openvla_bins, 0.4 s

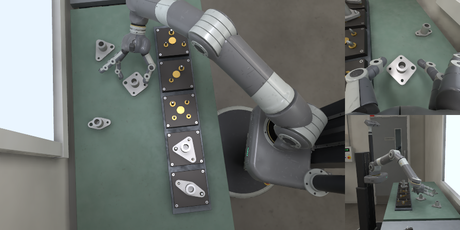R -162 -160 1069, -16 89 43, -98 -19 3, 81, tips 0 -54 176, 30 123 158, 0 51 178, -30 125 156. Camera 1095, 1 -21 -98

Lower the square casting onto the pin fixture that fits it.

129 133 151 128 128 128 77 128 140 128 128 128 128 128 115 128 128 128 128
